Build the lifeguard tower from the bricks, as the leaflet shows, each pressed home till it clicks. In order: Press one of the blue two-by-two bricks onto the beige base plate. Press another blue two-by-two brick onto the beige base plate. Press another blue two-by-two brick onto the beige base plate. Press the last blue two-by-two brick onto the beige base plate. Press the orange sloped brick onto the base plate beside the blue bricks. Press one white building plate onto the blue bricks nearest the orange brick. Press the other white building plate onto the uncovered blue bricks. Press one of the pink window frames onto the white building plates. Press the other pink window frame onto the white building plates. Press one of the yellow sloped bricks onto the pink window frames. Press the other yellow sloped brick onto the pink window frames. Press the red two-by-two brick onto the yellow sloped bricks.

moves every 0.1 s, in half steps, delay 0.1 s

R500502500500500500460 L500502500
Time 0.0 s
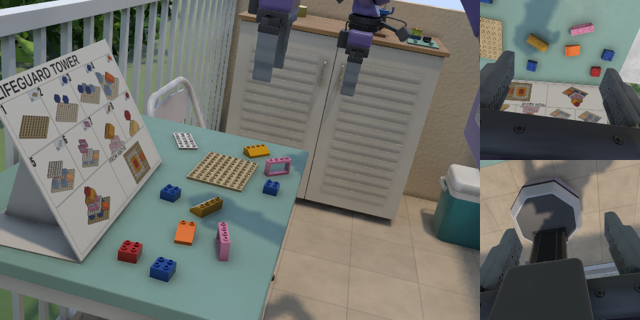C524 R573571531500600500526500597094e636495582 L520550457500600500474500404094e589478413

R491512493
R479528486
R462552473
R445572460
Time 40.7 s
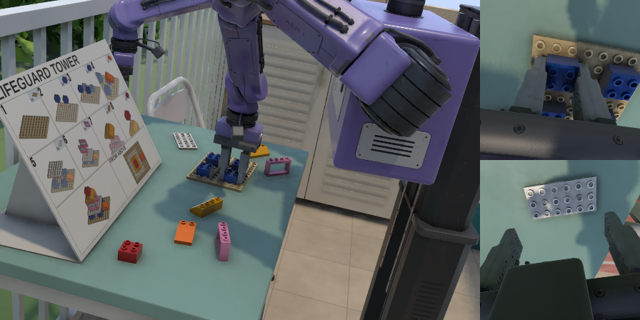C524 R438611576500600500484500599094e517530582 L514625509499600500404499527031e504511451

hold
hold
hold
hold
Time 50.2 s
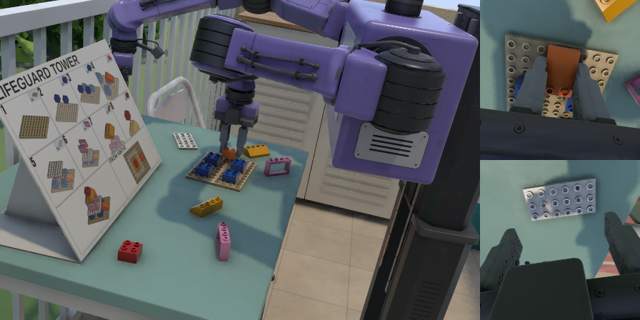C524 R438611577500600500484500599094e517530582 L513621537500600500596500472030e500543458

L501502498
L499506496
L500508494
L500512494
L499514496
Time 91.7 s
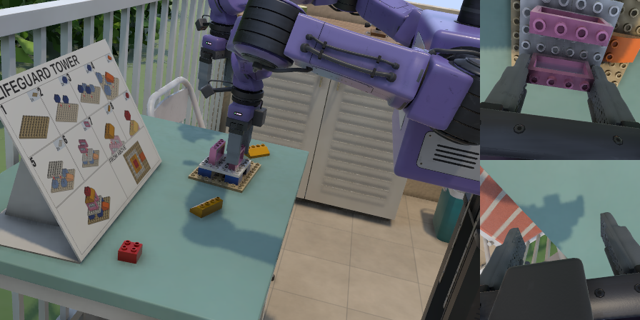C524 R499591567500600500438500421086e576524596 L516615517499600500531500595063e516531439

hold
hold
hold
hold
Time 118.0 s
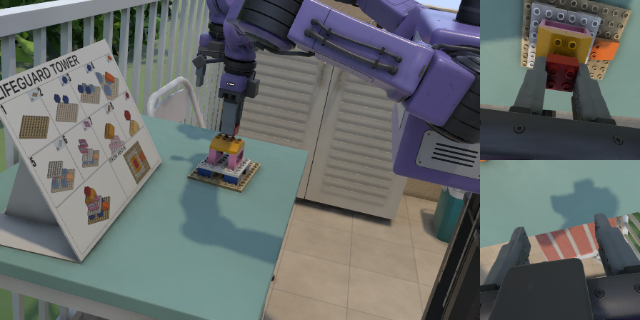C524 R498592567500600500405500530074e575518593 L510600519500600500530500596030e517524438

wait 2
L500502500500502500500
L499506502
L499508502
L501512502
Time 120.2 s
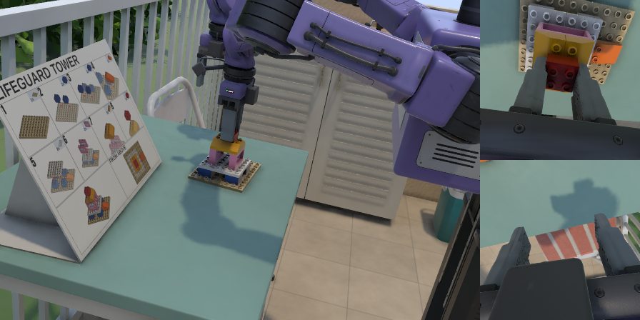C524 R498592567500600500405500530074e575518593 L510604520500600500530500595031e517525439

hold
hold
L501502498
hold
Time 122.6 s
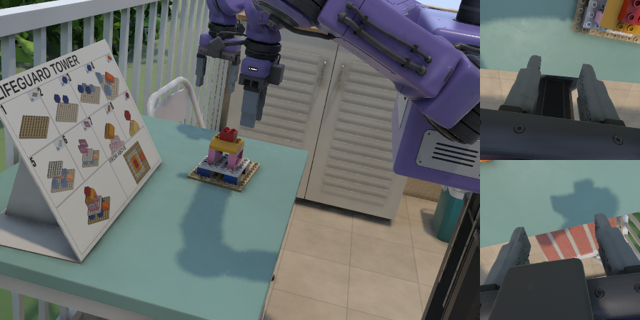C524 R498592567500600500405500530074e575518593 L519585494500600500530500595042e520510412

hold
hold
hold
hold
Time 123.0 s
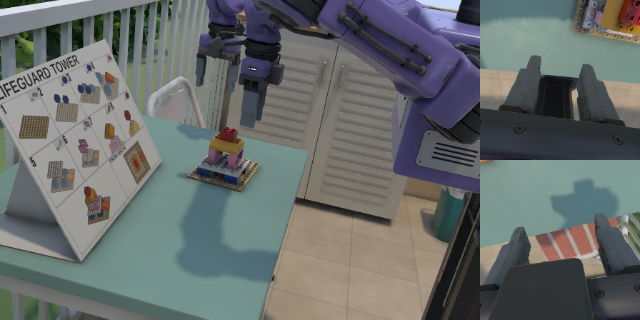C524 R498592567500600500405500530074e575518593 L519585494500600500530500595042e520510412

done
